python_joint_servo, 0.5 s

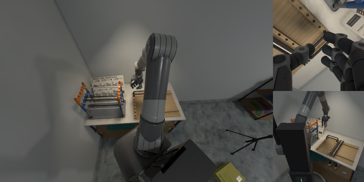R joints 45 31 16 110 -14 39 -50, 541 -256 346, 16 3 -99, 97 20 16, 15, tips 0 -20 176, 30 18 178, 0 18 178, -30 18 178. Torso joints 915. Base. Head -35 50. Camera 3 113 1060, 52 -36 -77, -57 -82 0
arm.servo_j([0.781, 0.548, 0.285, 1.914, -0.241, 0.676, -0.872])
arm.gripper.move(0.015)
arm.move_thumb(0.000, -0.020, 0.176)
arm.move_index(0.030, 0.018, 0.178)
arm.move_middle(0.000, 0.018, 0.178)
arm.move_ring(-0.030, 0.018, 0.178)
torso.move(0.915)
base.move(0.000, 0.000, 0.000)
head.move(-0.608, 0.878)

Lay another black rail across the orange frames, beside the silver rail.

arm.servo_j([1.089, 0.778, 0.400, 1.861, -0.277, 0.566, -1.334])
arm.gripper.move(0.014)
arm.move_thumb(0.000, -0.019, 0.176)
